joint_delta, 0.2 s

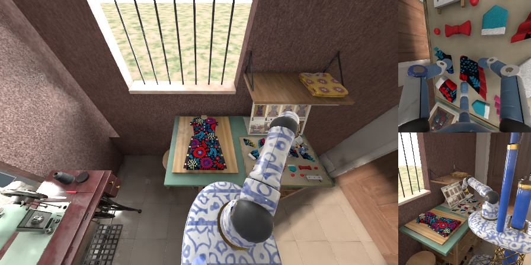R joints 29 73 -20 58 -18 50 -80, 464 -489 57, -28 -45 -84, 47 70 -53, 58, tips 0 -36 146, 33 18 146, -34 18 146. Torso joints 591. Base. Head 0 52. Camera 16 150 829, 62 0 -78, 0 -100 0

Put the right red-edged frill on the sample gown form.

R467457471565555485564496t500500499i497500499m503499499 B500500500 E501500
